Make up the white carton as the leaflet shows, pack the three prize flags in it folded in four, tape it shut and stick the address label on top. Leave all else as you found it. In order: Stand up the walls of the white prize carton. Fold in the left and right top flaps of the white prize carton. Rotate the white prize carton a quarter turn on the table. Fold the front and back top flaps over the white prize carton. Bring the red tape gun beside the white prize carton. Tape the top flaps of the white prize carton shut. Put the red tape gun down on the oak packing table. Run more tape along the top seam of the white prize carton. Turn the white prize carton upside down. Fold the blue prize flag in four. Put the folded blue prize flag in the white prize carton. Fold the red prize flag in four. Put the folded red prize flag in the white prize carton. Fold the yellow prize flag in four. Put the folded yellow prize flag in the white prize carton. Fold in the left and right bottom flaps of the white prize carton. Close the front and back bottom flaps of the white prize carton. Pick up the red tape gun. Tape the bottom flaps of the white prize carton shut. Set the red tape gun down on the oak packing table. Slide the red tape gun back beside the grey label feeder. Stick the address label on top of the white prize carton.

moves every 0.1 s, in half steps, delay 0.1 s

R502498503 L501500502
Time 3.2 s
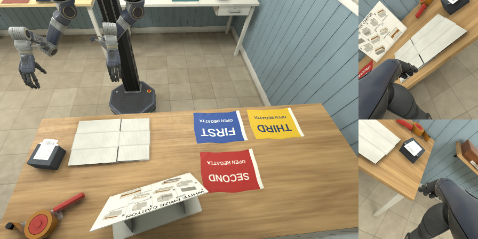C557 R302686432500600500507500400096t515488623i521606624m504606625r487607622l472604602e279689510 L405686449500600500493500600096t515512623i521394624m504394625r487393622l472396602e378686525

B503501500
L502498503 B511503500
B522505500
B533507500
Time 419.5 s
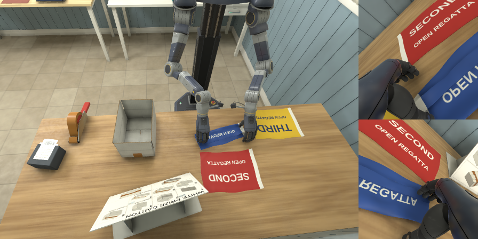C557 R542729373500600500510500400075t515502624i521591625m504593625r487593622l472591608e493687463 L602729376500600500489501599074t515497624i521409625m504408625r487407622l472407607e639683471

R493490500500490500500t500512500i500488500m500488500r500488500l500488500 L497494530500490500500t500488500i500512500m500512500r500512500l500513501
R494494499501490502500t500512500i500488500m500488500r500488500l500488500 L499498531500490500500t500488500i500512500m500512500r500512500l500515501
R492498499501490502500t500510500i500488500m500488500r500488500l500489500 L499498531500492500500t500490500i500512500m500512500r500512500l500511500
R492498499500488500500t500509500i500495500m500490500r500495500l500495500 L499498531500492500500t500491500i500505500m500505500r500505500
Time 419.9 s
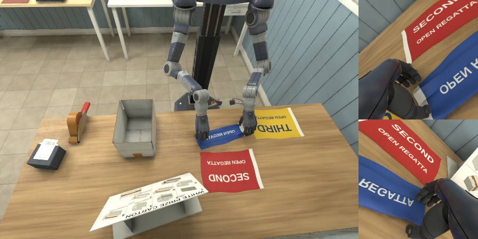C557 R540728372500600500516500401049t515515624i521577625m504580625r487579622l472578609e492686463 L601727381500600499483501598048t515485624i521422625m504421625r487421622l472421609e638686475

R492498499500488500500t500502500i500495500m500495500r500495500l500496500 L498500534502490499500t500498500i500505500m500505500r500505500l500504500
R493498500500490500500t500503500i500498500m500497500r500496500 L498500534502490499500t500497500m500503500r500504500e498510517
R493498500502490499500r500497500 L499498531500490500500m500501500r500507500l501506500e499508516
R496498501t501511498i500495499m500497499 L500498520t501488497i500506498m500503499r500506500l501506500
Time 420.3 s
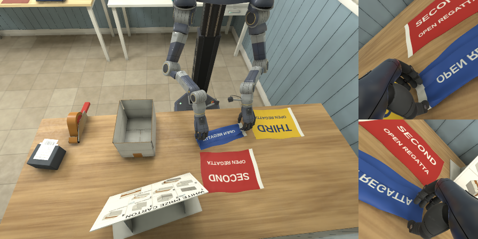C557 R538728372500600501525501403033t515522624i521570625m504570625r487571622l472572609e490686462 L601727389500600500475500597033t515478625i521430625m504430625r487430622l472427609e637690481

Rt501502500i500499500m500499500 Lt500497500i500502500m500501500r500503500l500503500
Rt500499500i500501500 Lt500501500i500499500r500497500l500497500
Rm499501501 Li500497501
hold
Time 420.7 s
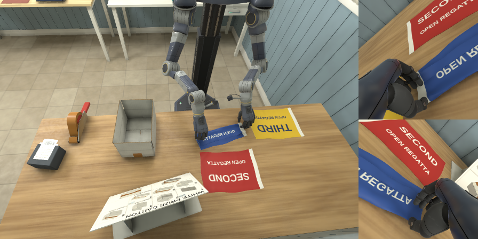C557 R538727372500600501527501404029t515525624i521569625m504569625r487570622l472572609e490686462 L601727391500600500473500596028t515474624i521432625m504431625r487432622l472430610e637690482

hold
R500500503
L500500500
R500500500
hold
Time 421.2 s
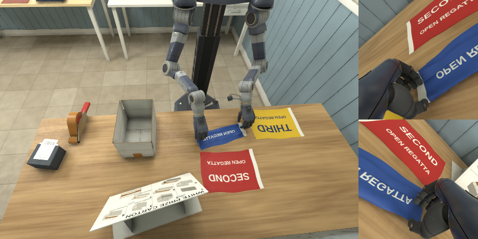C557 R538728372500600501527501404031t515524624i521570625m504569626r487570622l472572609e490686463 L601728390500600500473500596030t515475624i521431625m504430625r487430622l473428609e637690482

hold
hold
R494510502 L501510504
R488520501 L502520506
R486524498 L502526506
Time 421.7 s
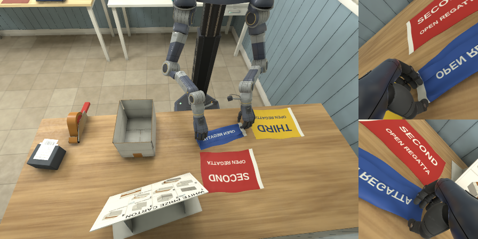C557 R538729371500600501527501404031t515524624i521570625m504569626r487570622l472572609e490686463 L601728391500600500473500596030t515475624i521431625m504430625r487430622l473428609e637690482

R486522498 L502524506
R493512500 L501512504
R497504502
L500502503
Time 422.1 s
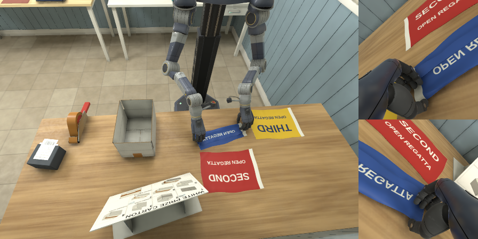C557 R535733371500600501527501404030t515524624i521570625m504569625r487570622l472572609e489686464 L602733391500600500473501596029t515475624i521431625m504431625r487430622l473428609e636691484

Rm501501500
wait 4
Rt500503500i500497500m499497500r500495500l500496500 Lt500497500i500504500m500504500r500505500l500504500
Rt500504500i500496500m499496500l500495500 Lt500496500i500505500l500505500
Rt500504500i500496500r500494500l500495500 Li500505500m500504500r500506500l500505500
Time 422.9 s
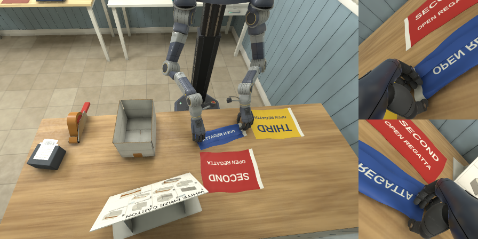C557 R535733371500600501527501404029t515525624i521569625m504569625r487569622l472571609e489686464 L602733391500600499473501596028t515475624i521431625m504431625r487431622l473429610e636691484

R500500503t500504500i500496500m500496500r500494500l500495500 Lt500496500i500505500m500504500r500506500l500505500
Rt500504500i500495500m500496501r500494500l500495500 Li500505500m500504500r500506500l500506500
R500502503t500504500i500495500m500496501r500494500l500495500 Lt500496500i500506500m500504500r500506500l500506500
Rt500505500i500495500m500496500r500494500l500495500 Lt500496500i500506499m500504500r500506500l500506500
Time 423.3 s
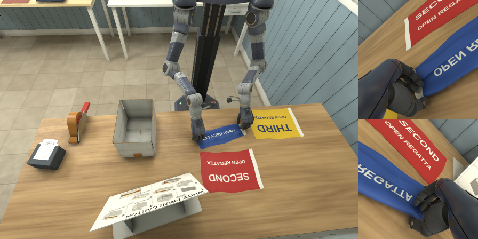C557 R535733371500600501527501404021t515528624i521564625m504564625r487561622l472564609e489686464 L602733391500600499473501596019t515470624i521437626m504437625r487439622l472436610e636691484

Rt500505500i500495500m500495500r500494500l501495500 Li500507499m500504500r500506500l500506500
Rt500506500i500495500m500495500r500494500l501494500 Lt500496500m500504500r500506500l500506500
Rt499506500i500495500m500495500r500494500l500494500 Lt500496500i500505500m500504500r500506500l500506500
Rt499506500i500495500m500495500r500494500l500495500 Lt500495500i500505500m500504500r500506499l500506500
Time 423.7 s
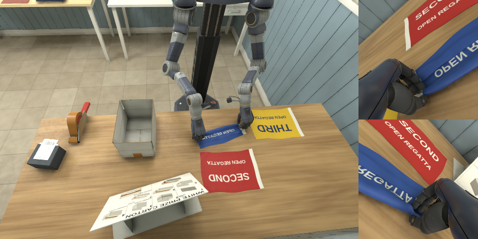C557 R535733371500600501527501404010t516533625i521558625m504559625r487554622l473557609e489686464 L602733391500600499473501596010t515468624i521443625m504442625r487447622l472444610e636691484

Rt499506500i500495500m500495500l500495500 L500500503t500494500i500506500m500504501l501505499
Rt500507499i500494499m500495500r500497499l500495500 Lt500493499i500506499m500504500
R497502502t500509499i500493499m500494500 Lt500492499i500502499m500505500r500501500
Rt500505498i500493498m500494499 Lt500493500m500505500
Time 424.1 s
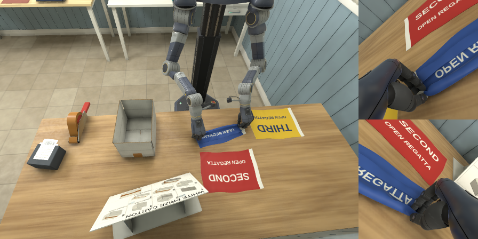C557 R535733371500600501527501404003t515536626i521554626m504554626r487548622l472551610e489686464 L602733391500600500473501596002t515463625i521446626m504447625r487452621l473450609e636691484

Rt500505498m500493499 Lm500505500
Rt501521493i498490496m501495497 Lt501490497i499507498m500503499
Rt503536485i498484493m501493496 Lt503475489i498515495m500507496
Rt505546476i497478489m502490494 Lt505462479i498522490m501511493
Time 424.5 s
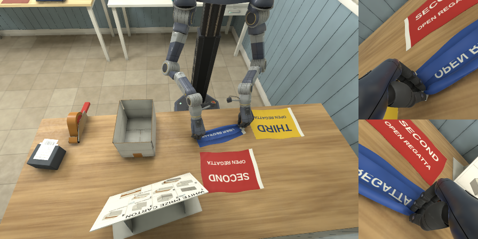C557 R535733371500600501527501404000t516535626i521551626m503549626r487547621l472549609e489686464 L602732391500600500473500596000t515461626i521446626m504449626r487453621l473451609e636691484

Lt506459476i498524488m501512493
L501500502t506459477
hold
Li497523489
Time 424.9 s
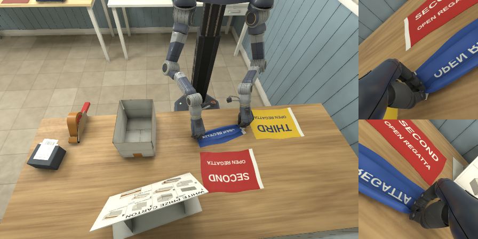C557 R535733371500600501527501404000t517538626i522552626m509552626r487547621l472549609e489686464 L602732391500600500473500596000t515460625i522448626m506451625r487453621l473451609e636691484

hold
Li497523489
R501500502 L500498500
R501486502 L499480498
R502468499 L501462494
R500456497 L503454490500502500500
R500454500498502501500 L502454489500504500500
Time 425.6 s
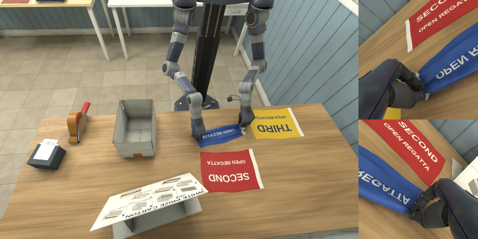C557 R535729370500600501527501404000t517538626i522552626m509552626r487547621l472549609e489686463 L602729391500600500473500596000t515460625i522448626m506451625r487453621l473451609e636690482

R500456503500506500500 L502454486500508500500
R501456504500510500500m496488493 L503456480500510500500
R501456504500510500500 L503458478500510500500
R501458504500510500500 L504460479500508500500
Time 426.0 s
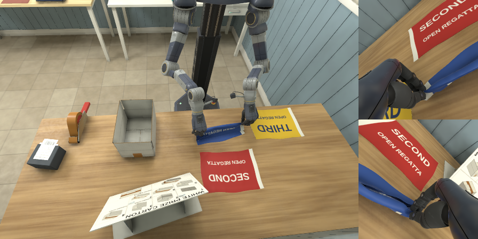C557 R535720370500600501523501403000t516538626i522552626m507552626r487547621l472549609e489685461 L602719387500600500478500598000t515460625i522448626m506451625r487453621l473451609e639687477

R501458504500510500500i497476488 L504460479500508500500e517474469
R502458506500510500500 L503458480500510500500
R502456506498510501500 L504458479500510500500
R500458507498510501500 L504458479498510501500
